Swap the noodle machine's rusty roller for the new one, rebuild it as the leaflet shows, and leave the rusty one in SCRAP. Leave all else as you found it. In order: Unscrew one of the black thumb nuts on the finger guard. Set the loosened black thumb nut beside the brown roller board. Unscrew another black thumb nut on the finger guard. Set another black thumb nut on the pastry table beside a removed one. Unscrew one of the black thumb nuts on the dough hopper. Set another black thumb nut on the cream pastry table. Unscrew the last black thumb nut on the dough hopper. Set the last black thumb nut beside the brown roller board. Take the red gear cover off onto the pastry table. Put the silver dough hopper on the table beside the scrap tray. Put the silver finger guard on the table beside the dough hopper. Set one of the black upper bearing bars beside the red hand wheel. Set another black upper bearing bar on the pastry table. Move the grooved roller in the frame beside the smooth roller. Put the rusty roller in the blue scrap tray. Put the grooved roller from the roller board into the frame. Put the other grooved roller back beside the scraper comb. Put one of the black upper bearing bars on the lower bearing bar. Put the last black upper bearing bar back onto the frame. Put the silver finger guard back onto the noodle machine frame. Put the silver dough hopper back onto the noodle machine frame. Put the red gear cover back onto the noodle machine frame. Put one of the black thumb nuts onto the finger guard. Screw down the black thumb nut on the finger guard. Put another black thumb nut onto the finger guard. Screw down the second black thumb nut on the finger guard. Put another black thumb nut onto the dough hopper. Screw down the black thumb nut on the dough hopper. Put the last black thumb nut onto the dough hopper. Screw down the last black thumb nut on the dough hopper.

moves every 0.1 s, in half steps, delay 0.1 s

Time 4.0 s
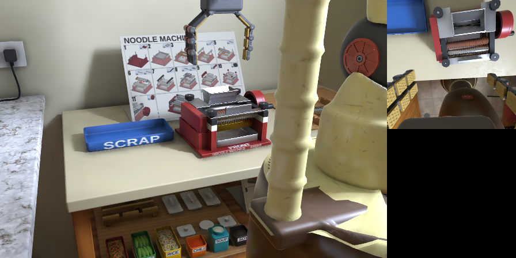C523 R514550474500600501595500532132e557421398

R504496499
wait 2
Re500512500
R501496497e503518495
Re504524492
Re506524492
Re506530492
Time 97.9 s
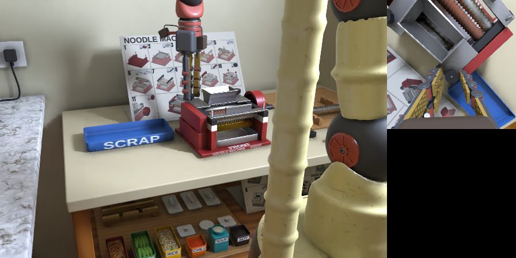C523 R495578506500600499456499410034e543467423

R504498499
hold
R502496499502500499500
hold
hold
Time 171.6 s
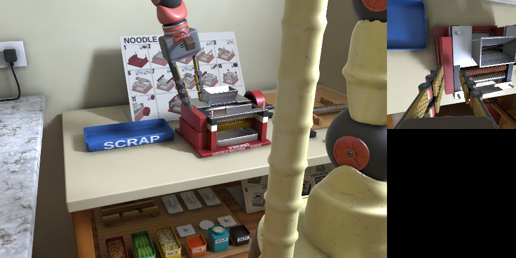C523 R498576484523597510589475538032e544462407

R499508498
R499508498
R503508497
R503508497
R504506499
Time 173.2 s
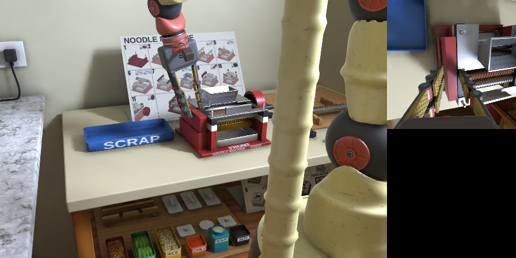C523 R498582484524597510589474538032e542464409

hold
hold
R503498497500500500484
hold
hold
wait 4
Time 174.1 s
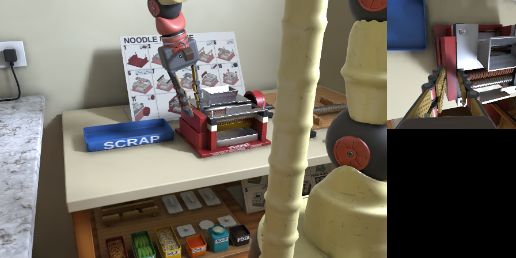C523 R498582484524596510589474538022e542464409

hold
hold
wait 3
R502480499
R502462499
R502444499
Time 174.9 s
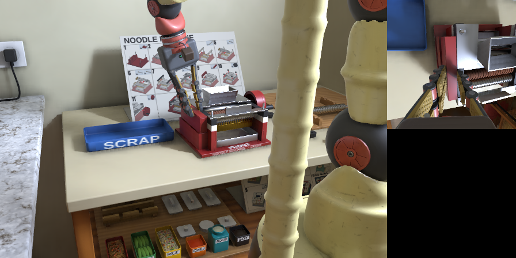C523 R498581484524596510589474538021e542463408

R503444497
R500444494
R493450485
R481476464
R472510442
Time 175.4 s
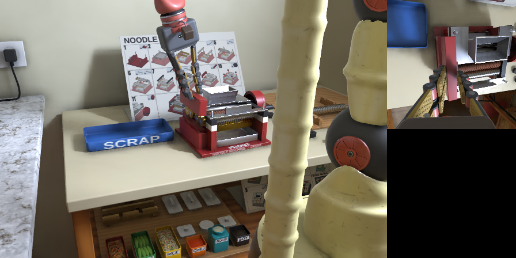C523 R497569483524597510589474538021e545460405

R467548433
R470574438
R477592453
R486596467
R495578483
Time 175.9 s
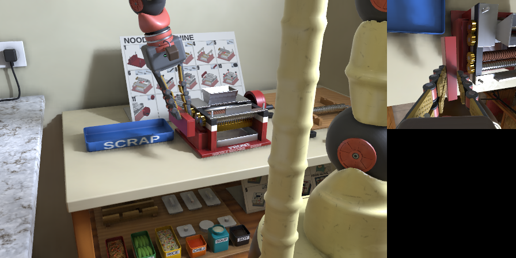C523 R489582469525596510588473538021e541462403

R501556491
R503526497
hold
hold
hold
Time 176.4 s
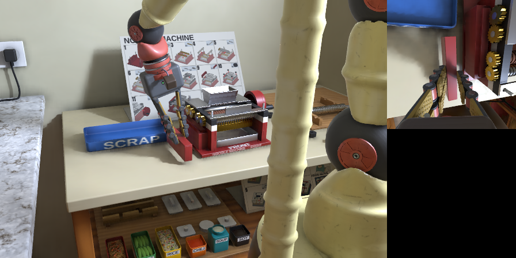C523 R488595467524597510589474538021e536466406

hold
R502500499
R502504499
R502506499
R502506499
R503506497
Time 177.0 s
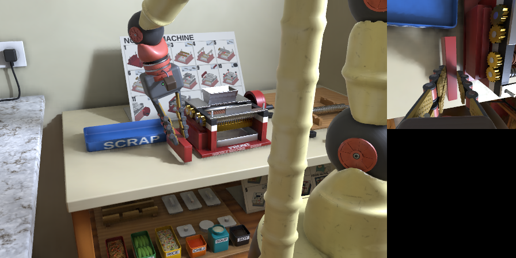C523 R488596467524597510589474538021e536466406

R503508497
R503508497502500499500
R502508499
R502496499500500500500
hold
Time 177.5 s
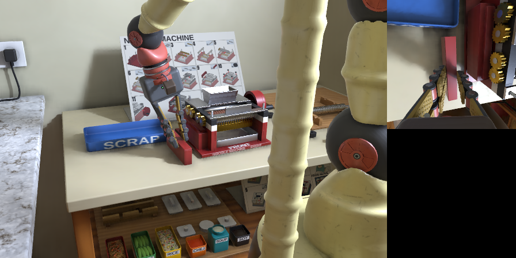C523 R488597467525596510589473538021e535467407

hold
hold
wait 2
R504496499500500500514
R504498499500500500512
hold
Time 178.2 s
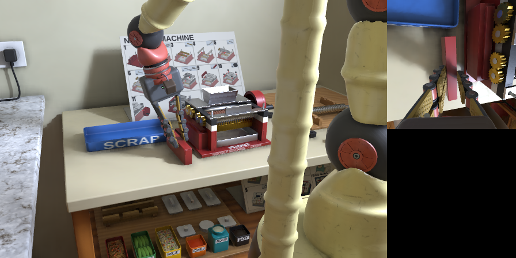C523 R488597467524596510589474538021e535467407

hold
hold
hold
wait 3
R502496499
hold
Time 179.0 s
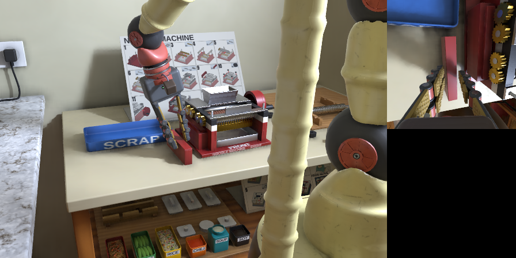C523 R488598467524596510589474538033e535467407

hold
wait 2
R502478499501500502540
R501458497501500502540
R501430497501500502540
R504414499499500503540
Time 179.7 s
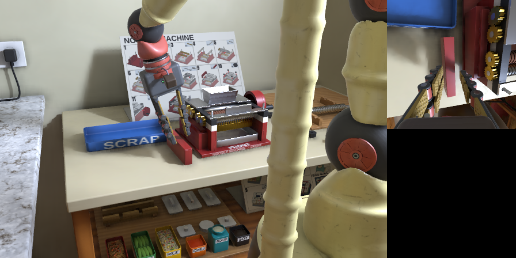C523 R488592467524597510589474538033e537465405

R509402510496500508540
R520404523495500510540
R537414545493500513540
R552428566494500514540
R563446581494500514540
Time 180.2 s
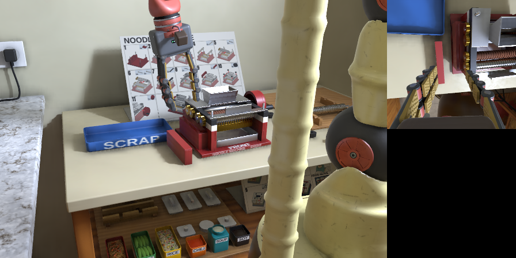C523 R494569475514599506591484539067e549459400

R566456586494500514539
R569470588493500513500
R569480590495502512500
R571502587497502511500
R565518581499500509500
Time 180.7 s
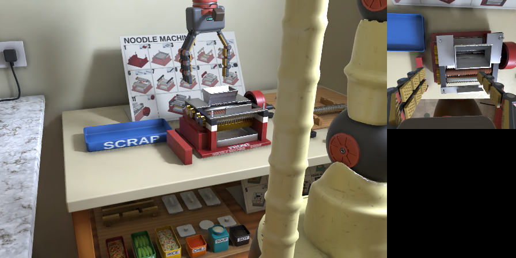C523 R509563495503600501592497539106e553459406

R546532555500500506500
R525534528501500502500
R511524507
hold
hold
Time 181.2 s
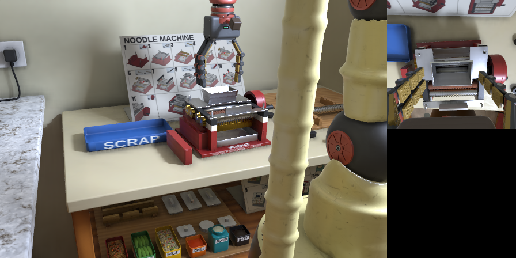C523 R517570505499600500592501539106e554461414

R501496497
hold
R502504499
R504516499
R505524496
R506526498
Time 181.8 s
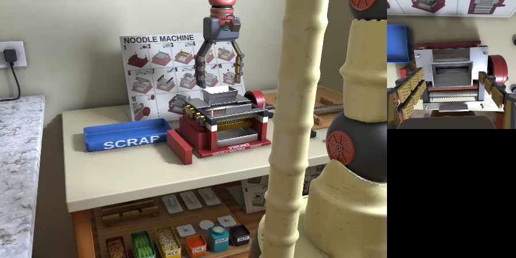C523 R517571505500600500592500539106e554462415

R504518499
hold
R501500497
hold
R502496499500500500472
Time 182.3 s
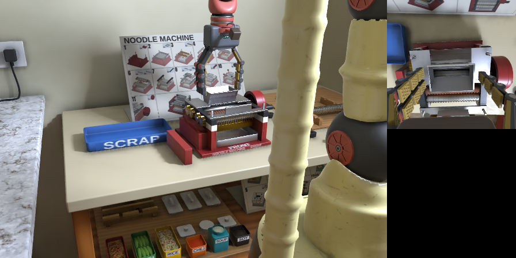C523 R518575505500600500592500539106e553463416

R502496499
hold
hold
hold
hold
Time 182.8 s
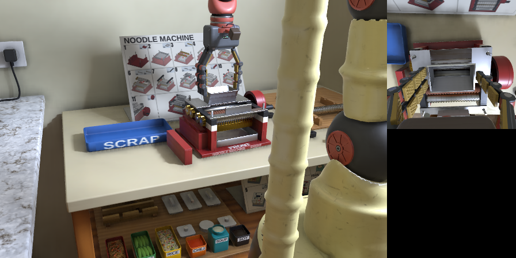C523 R518576505500600500592500539094e553463416

hold
hold
hold
hold
hold
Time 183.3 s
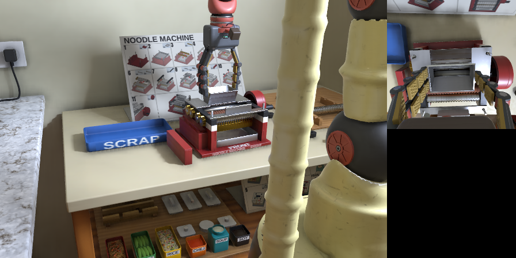C523 R518575505500600500592500539089e553463416

hold
R504480499
R501462497
R494450494
R483454484
R459460469
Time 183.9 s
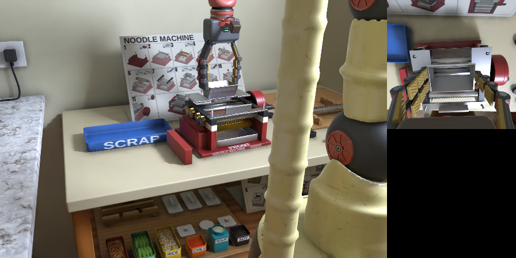C523 R517570505500600500592500539089e554461414

R439464452
R422470438
R417476434
R415484434
R415492434
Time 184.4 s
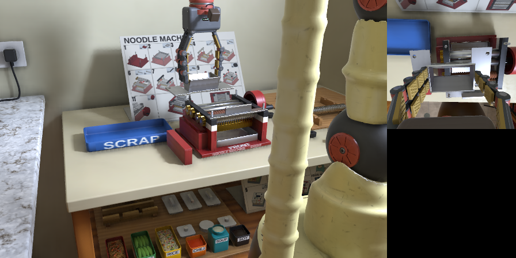C523 R501563493501600501592499539089e551459407

R413500435
R412508433
R415518434
R418530437
R425546441
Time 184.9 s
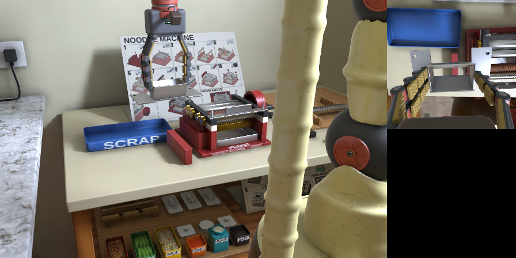C523 R477565476500600500592499539089e544460404

R431560446
R442576453
R453586462
R471594473
R482592483501500502500
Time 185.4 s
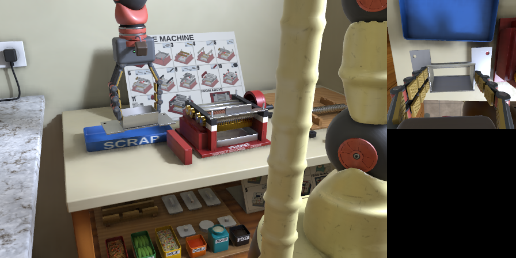C523 R462581465500600500592500539089e535464406

R493576492
R499554496
R501526497
hold
hold
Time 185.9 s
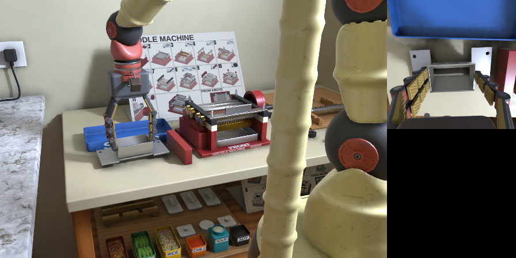C523 R459598463500600500592500539089e528469410

hold
hold
R503498501
R502502499
R504504499
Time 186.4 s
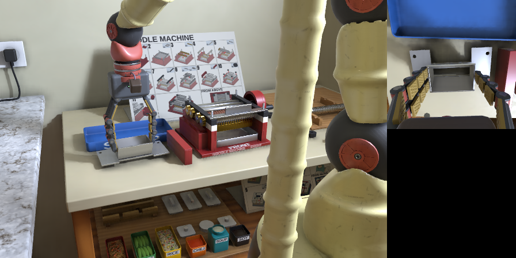C523 R459598463500600500592500539089e528469410

R504506499
R502506499
R502506499
R501506497
R503506497
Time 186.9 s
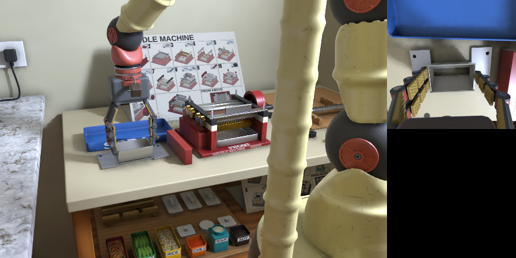C523 R458601463500600500592500539089e527470411

R504494499
hold
hold
hold
hold
hold
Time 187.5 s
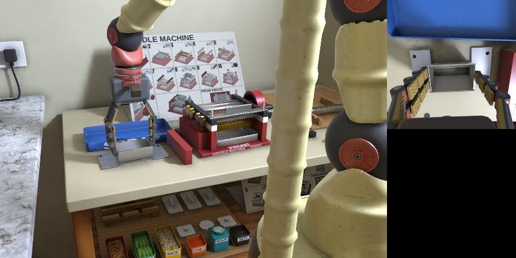C523 R459601463500600500592500539089e527470411

R501496497500500500517
hold
hold
R504496499
hold
hold
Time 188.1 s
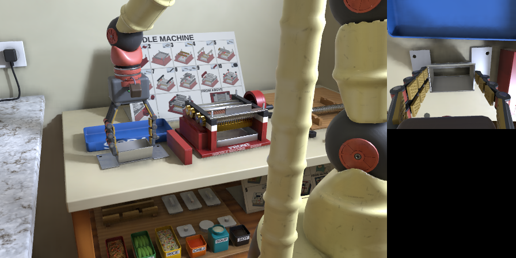C523 R458601463500600500592500539091e527470411

hold
hold
hold
hold
R502480499500500500460
R506460500500500500460
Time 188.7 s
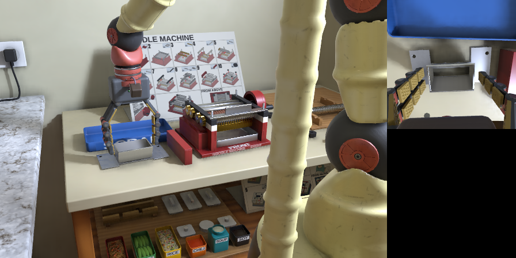C523 R459601463500600500592500539106e527470411

R520440504500506500460
R544434507500516500500
R568430517500538500500
R588434521499558498460
R598442524499572498460
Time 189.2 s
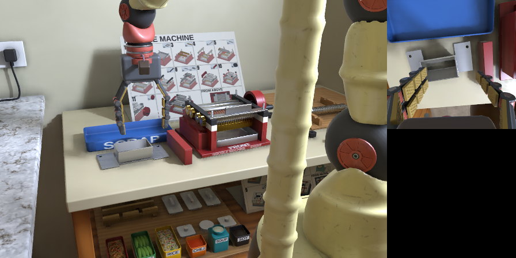C523 R468587465499600500597501523093e536465406

R602448525499576498460
R604452525499580498460
R606456526499580498460
R606460526501580497460
R609464527501580496500
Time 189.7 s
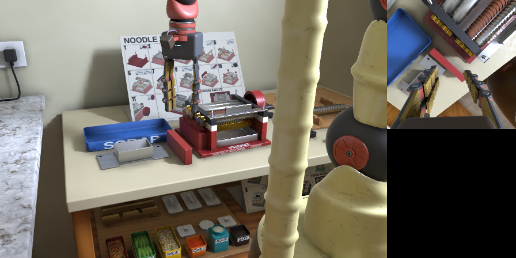C523 R496574472499600500588501452044e554458397

R611468527499580496500
R611474528499578498500
R609482527499566498500
R602492525501550496500
R577508518501530496500
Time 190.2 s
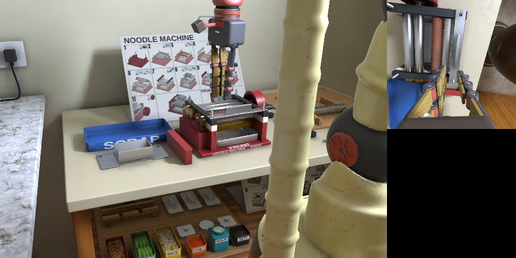C523 R520569477498600499549500413022e561456392

R549520510501514497500
R523516506
R509506501501502497500
hold
hold
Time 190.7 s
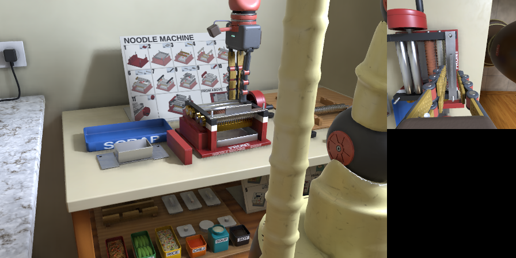C523 R529572480500600500539500408022e563456392

hold
R503506497
R503516497
R502524499
R502524499
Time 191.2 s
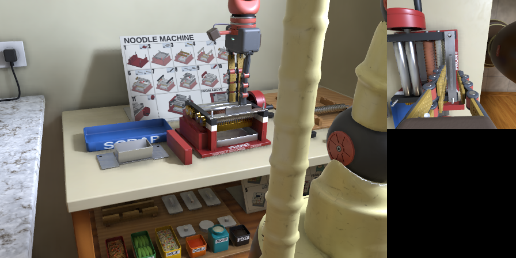C523 R529575479500600500539500408022e562457393

R502522499
R503518497
R503510497
hold
R502498499
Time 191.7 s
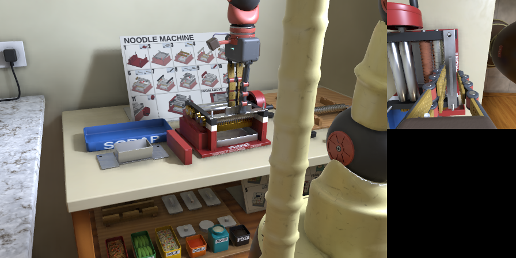C523 R529579479500600500539500408022e562458395

R502498499500500500478
hold
hold
hold
hold
hold
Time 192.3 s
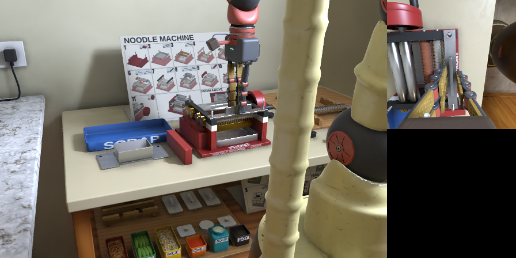C523 R529580479500600500539500408013e562458395

hold
hold
hold
hold
hold
